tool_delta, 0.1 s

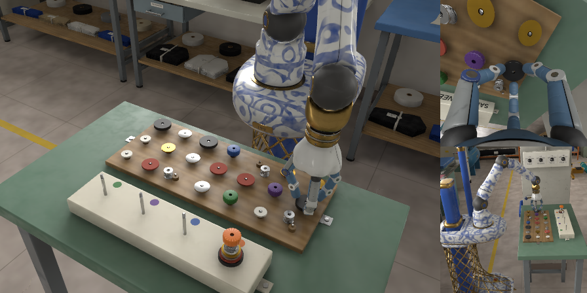R 187 577 577, -1 100 0, 77 1 -63, 36, tips 0 -25 147, 23 13 147, -23 13 147. Base. Camera 1498, 1 62 79, 100 -2 0

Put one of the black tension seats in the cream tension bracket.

R500500500500500500492t500500499i495497500m504498500 B500500500
